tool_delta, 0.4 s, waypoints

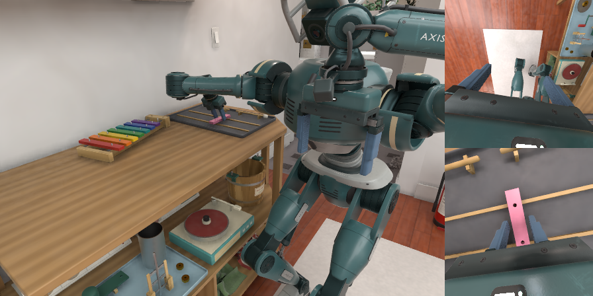R -30 447 1388, 27 91 32, 78 -1 -62, 42. L 183 226 460, 0 100 0, -65 0 76, 110. Base. Camera 476, -2 41 91, 100 4 0

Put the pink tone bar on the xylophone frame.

R500499501500500500460 B500500500
